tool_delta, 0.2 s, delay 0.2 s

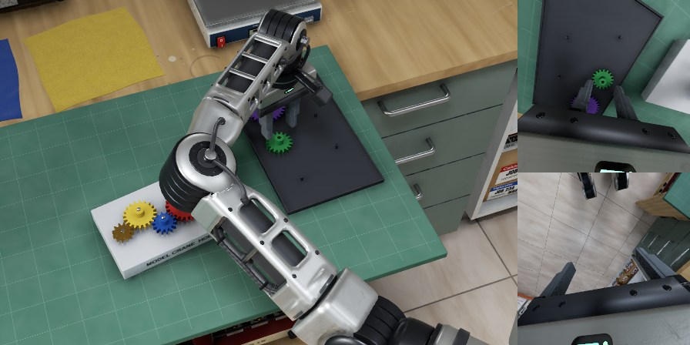R 556 809 595, 0 100 0, -87 0 49, 110. L 35 1026 877, 0 100 -1, -82 0 -57, 39. Base. Camera 1088, 0 80 60, 100 0 0

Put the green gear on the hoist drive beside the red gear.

R500500500 L499498502500499500500
